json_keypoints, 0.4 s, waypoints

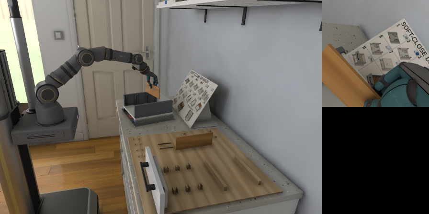R 652 200 194, 3 -5 -100, 97 26 2, 1, tips 12 32 104, 17 45 105, 4 46 106. Base. Camera 351 -1207 627, 23 90 -37, 97 -24 2
{"arm": {"points": [648.1, 205.7, 313.9, 641.5, 196.9, 193.9, 661.9, 202.3, 194.3], "thumb": [11.7, 32.0, 104.3], "index": [16.7, 45.4, 105.1], "middle": [3.6, 46.0, 105.6]}, "base": [0.0, 0.0, 0.000]}

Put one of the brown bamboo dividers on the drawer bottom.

{"arm": {"points": [651.2, 201.3, 308.2, 645.0, 197.7, 188.0, 664.9, 201.5, 188.5], "thumb": [13.7, 46.0, 99.3], "index": [16.5, 35.3, 101.0], "middle": [3.7, 40.9, 102.5]}, "base": [-0.2, 0.2, 0.000]}
